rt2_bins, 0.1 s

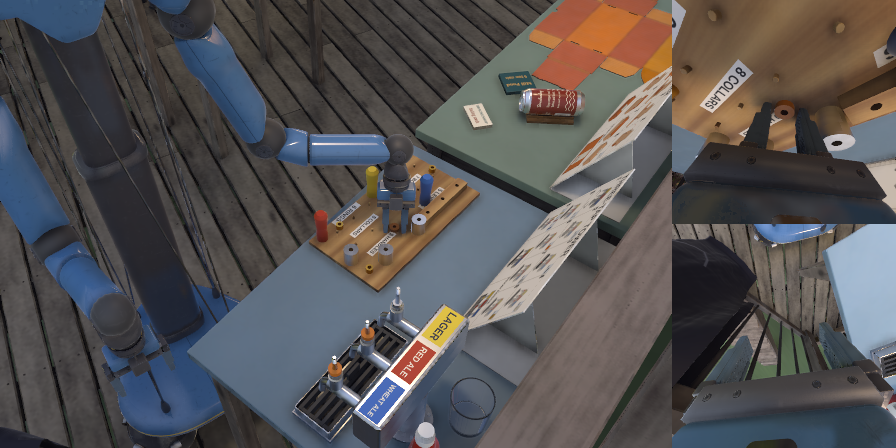R 478 -165 150, 0 0 -100, 0 100 0, 94. L 363 544 28, 22 -17 -96, 60 80 0, 36. Base. Camera 1244 -154 1341, -56 33 -76, 54 84 -4

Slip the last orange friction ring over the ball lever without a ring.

0 128 128 128 128 128 128 0 128 128 128 128 128 128 196 128 128 128
